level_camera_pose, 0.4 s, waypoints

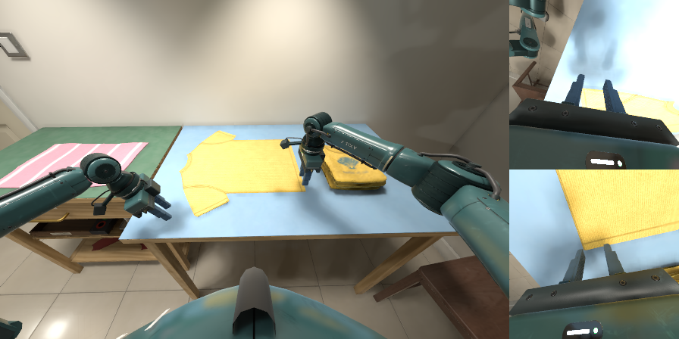R 178 446 462, 0 100 0, -1 0 100, 36. L -271 453 324, 35 93 12, -38 3 92, 36. Base. Head 0 41. Camera 625, 0 66 75, 100 0 0
R545611365500600500499500600036 L432613331535593512462503592036 B500500500 E500500

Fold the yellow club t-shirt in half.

L451606338512599500491501600036
